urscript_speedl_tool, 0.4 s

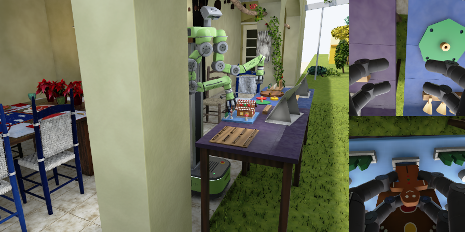R 486 577 2185, 25 97 -7, 46 -6 89, 25, tips 18 -19 146, 18 22 146, -18 7 141, -18 -5 142. L 842 449 2635, 0 100 0, 47 0 89, 46, tips 18 31 131, 18 -31 131, -18 -30 131, -18 31 131. Base. Camera 1447, -1 27 96, 100 4 0

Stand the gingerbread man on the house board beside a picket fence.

speedl(in_tool([0.003, 0.000, 0.003, -0.03, -0.02, 0.04]), a=5) # right
rq_move(234) # right
set_thumb([0.000, 0.000, 0.000]) # right
set_index([0.000, 0.000, 0.000]) # right
set_middle([0.000, 0.000, 0.000]) # right
set_ring([0.000, 0.000, 0.000]) # right
speedl(in_tool([0.001, 0.000, -0.001, 0.00, 0.00, 0.00]), a=5) # left
rq_move(162) # left
set_thumb([0.000, 0.000, 0.000]) # left
set_index([0.000, 0.000, 0.000]) # left
set_middle([0.000, 0.000, 0.000]) # left
set_ring([0.000, 0.000, 0.000]) # left
set_base([0.000, 0.000, 0.000])
